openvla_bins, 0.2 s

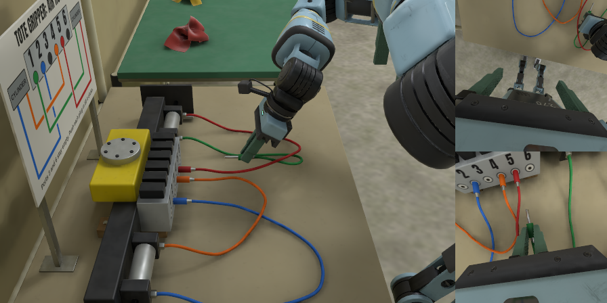R 42 6 1098, -49 72 50, 0 -57 82, 12. L 245 -118 750, 1 82 57, 2 -57 82, 110. Camera 713, -2 -82 -57

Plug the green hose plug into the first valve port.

113 143 101 128 129 128 0 128 128 128 128 128 128 255
